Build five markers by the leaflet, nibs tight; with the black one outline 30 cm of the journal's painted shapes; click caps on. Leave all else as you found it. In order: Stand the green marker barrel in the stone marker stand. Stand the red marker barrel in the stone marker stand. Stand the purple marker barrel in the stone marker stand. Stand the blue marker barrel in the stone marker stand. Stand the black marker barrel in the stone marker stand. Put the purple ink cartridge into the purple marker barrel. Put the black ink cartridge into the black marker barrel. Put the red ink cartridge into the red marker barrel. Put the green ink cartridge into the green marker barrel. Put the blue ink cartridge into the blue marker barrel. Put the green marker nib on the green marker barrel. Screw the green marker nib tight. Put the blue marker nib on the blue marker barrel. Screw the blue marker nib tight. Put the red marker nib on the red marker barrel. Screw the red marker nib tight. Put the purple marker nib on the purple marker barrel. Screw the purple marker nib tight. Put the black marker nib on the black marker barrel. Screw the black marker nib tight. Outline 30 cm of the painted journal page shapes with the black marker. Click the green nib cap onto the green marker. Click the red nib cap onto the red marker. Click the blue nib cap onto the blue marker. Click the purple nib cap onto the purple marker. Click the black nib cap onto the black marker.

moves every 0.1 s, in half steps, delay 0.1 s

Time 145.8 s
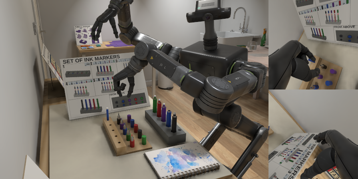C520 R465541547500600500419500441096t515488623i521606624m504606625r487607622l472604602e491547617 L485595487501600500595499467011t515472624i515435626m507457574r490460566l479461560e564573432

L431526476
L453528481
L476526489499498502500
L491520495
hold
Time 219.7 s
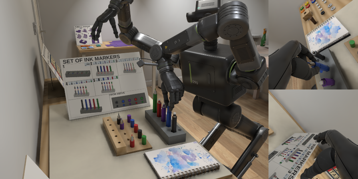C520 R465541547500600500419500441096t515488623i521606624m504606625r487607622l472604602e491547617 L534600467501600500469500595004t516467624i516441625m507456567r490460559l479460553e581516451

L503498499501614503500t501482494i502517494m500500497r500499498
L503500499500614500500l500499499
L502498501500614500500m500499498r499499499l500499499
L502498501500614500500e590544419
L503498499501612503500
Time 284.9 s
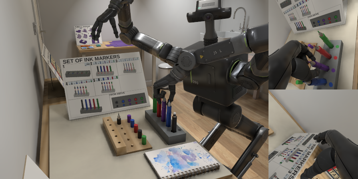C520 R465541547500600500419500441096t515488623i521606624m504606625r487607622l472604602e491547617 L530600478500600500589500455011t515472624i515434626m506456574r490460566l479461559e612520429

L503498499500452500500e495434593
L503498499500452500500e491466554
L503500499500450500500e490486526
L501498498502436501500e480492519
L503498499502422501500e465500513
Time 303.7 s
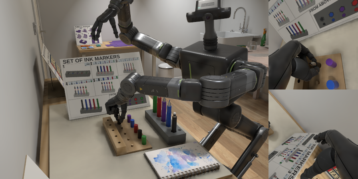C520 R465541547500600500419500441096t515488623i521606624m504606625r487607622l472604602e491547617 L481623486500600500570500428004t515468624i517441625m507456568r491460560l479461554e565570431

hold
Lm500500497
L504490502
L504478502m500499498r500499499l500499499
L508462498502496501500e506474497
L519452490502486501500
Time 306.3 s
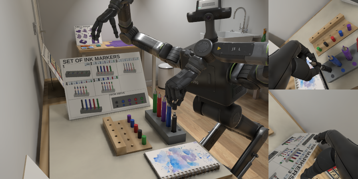C520 R465541547500600500419500441096t515488623i521606624m504606625r487607622l472604602e491547617 L537592456500600501596500529004t517468624i517441625m507455563r490457556l478459551e625540414

hold
L502498501
hold
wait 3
L500500500
hold
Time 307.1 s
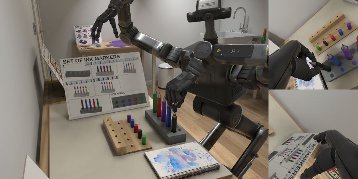C520 R465541547500600500419500441096t515488623i521606624m504606625r487607622l472604602e491547617 L538594456500600501595500530004t517468624i517441625m507455563r490457556l478459551e625540414

hold
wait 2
L504498497498500499500
L505500496
L504504497
L503508499
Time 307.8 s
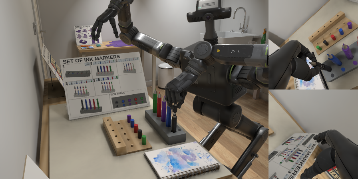C520 R465541547500600500419500441096t515488623i521606624m504606625r487607622l472604602e491547617 L537594455500600500595500530004t517468624i517441625m507455563r490457556l478459551e624540414

L502510501
L502510501
L503510499
L503510499
L503508499
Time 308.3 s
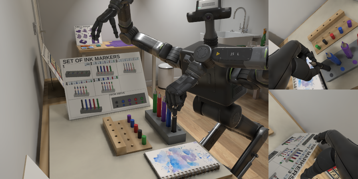C520 R465541547500600500419500441096t515488623i521606624m504606625r487607622l472604602e491547617 L538597455500600500595500530004t517468624i517441625m507455563r490457556l478459551e624541414

L502508501
hold
hold
hold
L503500499500526500500e518510496
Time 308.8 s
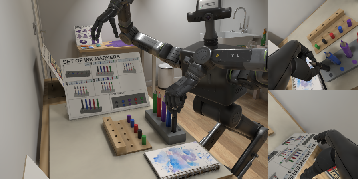C520 R465541547500600500419500441096t515488623i521606624m504606625r487607622l472604602e491547617 L537598455500600500595500530004t517467623i517441625m507455563r490457556l478459551e623542413

L503500499500552500500
L503498499499574502500
L503498499502584501500
L503498499502590501500
L500498500502594501500e483570477
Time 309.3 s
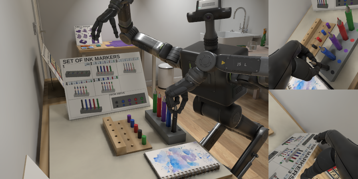C520 R465541547500600500419500441096t515488623i521606624m504606625r487607622l472604602e491547617 L538599455501600500597499477004t517467623i517441625m507455563r490457556l478459551e629549411

L502498501499598502500e460578481
L503500499500606500500
L503498499500610500500
L502498501502614501500t500485496
L501498503502612501500e405512512
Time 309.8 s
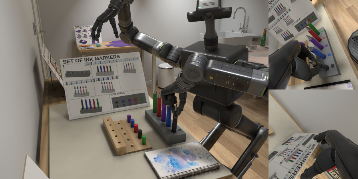C520 R465541547500600500419500441096t515488623i521606624m504606625r487607622l472604602e491547617 L538599455501600499543499410004t517467623i517441625m507455563r490457556l478459551e619563408

L502498501500612500500
L502498501498614499500e399494527
L502500501500612500500e405490532
L502500501498612499500
L502498501497612501500e422464542
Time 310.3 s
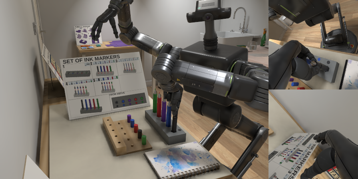C520 R465541547500600500419500441096t515488623i521606624m504606625r487607622l472604602e491547617 L538599455500600501450501414004t517467624i517441625m507455563r490457556l478459551e595564412

L502500501497614501500e439422549
L503498499497612501500e452390558
L504498497498606499500e466394561
L504498497498592499500e477420551
L504498497500570500500t500490497i501510497e489452533
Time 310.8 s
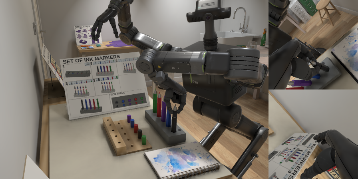C520 R465541547500600500419500441096t515488623i521606624m504606625r487607622l472604602e491547617 L538599455500600500400500491004t516467624i517441625m507455563r490457556l478459551e581546424

L504498497500538500500t500498499i500502499
Lt500501500i500499500
Lt500502500i500499500
L502498501500492500500t500502500i500499500
L502498501500468500500t500502500i500498500
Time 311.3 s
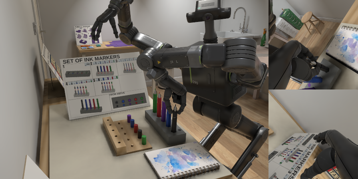C520 R465541547500600500419500441096t515488623i521606624m504606625r487607622l472604602e491547617 L538599455500600500401500515007t516469624i516438625m507455563r490457556l478459551e580540429

L503500499500442500500t500502500e512502491
L503500499500416500500i500498500m500500501r500500501l500500501
L503498499499400502500i499498500m500501505r500501504l500500503e536500476
L503498499501392503500t499501500i499498500m500501506r500503505l500501503e549500470
L503498499501390503500m500500505r500502506l501502505
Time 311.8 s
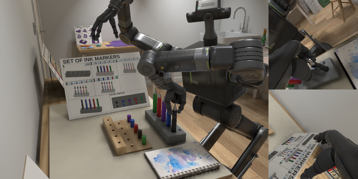C520 R465541547500600500419500441096t515488623i521606624m504606625r487607622l472604602e491547617 L537599455500600499412500453010t516471624i516435625m507456565r490458558l478459553e584541425

L503498499502390501500m500500502r500500504l500501503e574526452
L503498499502390501500m500500502r500500504l500500503e579542448
L503498499502390501500m500500502r500500502l500500502e592538453
L503498499499390502500r500500502
L504498500499388502500m500500502r500500502
